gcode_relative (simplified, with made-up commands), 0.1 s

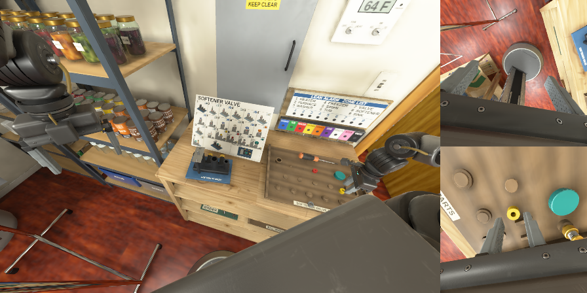R 215 -676 894, 0 0 -100, 75 -67 0, 33. L 436 196 1232, -10 11 -99, 25 -96 -13, 110. Head -20 48. Camera 124 -27 1514, 63 -23 -74, -34 -94 0

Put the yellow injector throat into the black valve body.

T1 G91 G1 X0.2 Y0.2 Z-5.8
